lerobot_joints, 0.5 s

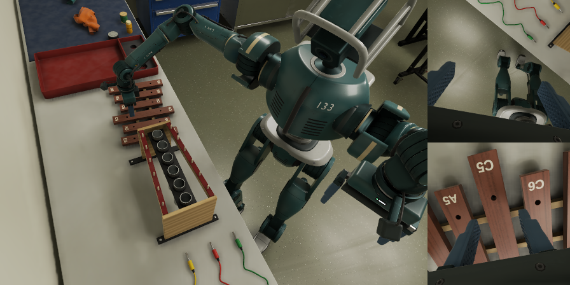R joints 97 96 -125 84 -88 62 18, 290 -614 70, 0 0 -100, -50 -87 0, 52. L joints 152 42 -122 89 -47 105 -140, 401 249 523, 0 0 -100, 0 -100 0, 110. Torso joints 435. Base. Camera 776 146 1029, -50 -32 -80, -65 76 10
{"right_j1.pos": 97.0, "right_j2.pos": 96.1, "right_j3.pos": -124.8, "right_j4.pos": 84.4, "right_j5.pos": -88.0, "right_j6.pos": 62.5, "right_j7.pos": 18.1, "right_grip.pos": 47, "left_j1.pos": 152.0, "left_j2.pos": 41.7, "left_j3.pos": -122.0, "left_j4.pos": 89.1, "left_j5.pos": -47.2, "left_j6.pos": 105.1, "left_j7.pos": -139.8, "left_grip.pos": 100, "t1.pos": 435.3, "forward.pos": 0.0, "left.pos": 0.0, "turn_left.pos": 0.0}

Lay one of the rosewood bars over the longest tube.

{"right_j1.pos": 92.7, "right_j2.pos": 93.4, "right_j3.pos": -129.2, "right_j4.pos": 83.6, "right_j5.pos": -85.6, "right_j6.pos": 53.9, "right_j7.pos": 18.8, "right_grip.pos": 47, "left_j1.pos": 152.0, "left_j2.pos": 41.7, "left_j3.pos": -122.0, "left_j4.pos": 89.1, "left_j5.pos": -47.2, "left_j6.pos": 105.1, "left_j7.pos": -139.8, "left_grip.pos": 100, "t1.pos": 435.3, "forward.pos": 0.0, "left.pos": -0.1, "turn_left.pos": 0.0}
